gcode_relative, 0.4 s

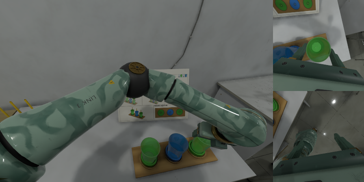R 324 -336 235, 0 -1 -100, -4 -100 1, 102. L 525 -103 121, 39 7 -92, 17 -99 0, 73. Base. Head 27 37. Camera 183 39 540, 71 36 -60, 46 -89 0

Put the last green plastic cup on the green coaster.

T2 G91 G1 X0.2 Y0.1 Z-14.3 A0.0 B0.0 C0.0 S70.6
